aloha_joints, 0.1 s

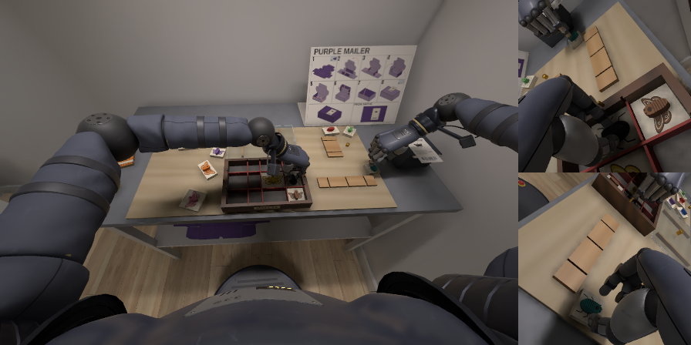R joints 99 70 -117 73 137 -80 -103, 474 -441 56, 0 0 -100, -9 100 0, 14, tips 15 26 124, 15 67 126, 7 44 74, -10 40 66, -21 39 60. L joints 84 12 -98 94 88 -42 -7, 442 -142 44, 1 -4 -100, -4 100 -4, 1, tips 15 -35 124, 17 -57 126, 7 -45 63, -10 -43 56, -22 -41 51. Torso joints 623. Base. Camera 123 -5 525, 58 -4 -81, -6 -100 0
[1.466, 0.203, -1.716, 1.634, 1.535, -0.726, -0.129, 0.01, 0.015, -0.035, 0.124, 0.017, -0.057, 0.126, 0.007, -0.045, 0.063, -0.010, -0.043, 0.056, -0.022, -0.041, 0.051, 1.735, 1.218, -2.046, 1.269, 2.383, -1.389, -1.806, 0.15, 0.015, 0.026, 0.124, 0.015, 0.067, 0.126, 0.007, 0.044, 0.074, -0.010, 0.040, 0.066, -0.021, 0.039, 0.060, 0.623, 0.000, 0.000, 0.000]

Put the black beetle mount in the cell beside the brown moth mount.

[1.465, 0.202, -1.716, 1.632, 1.535, -0.726, -0.130, 0.00, 0.017, -0.046, 0.121, 0.018, -0.046, 0.122, 0.007, -0.045, 0.063, -0.010, -0.044, 0.055, -0.021, -0.041, 0.052, 1.735, 1.218, -2.046, 1.269, 2.383, -1.389, -1.806, 0.14, 0.015, 0.027, 0.124, 0.015, 0.066, 0.126, 0.006, 0.044, 0.073, -0.010, 0.040, 0.065, -0.021, 0.039, 0.059, 0.623, 0.000, 0.000, 0.000]
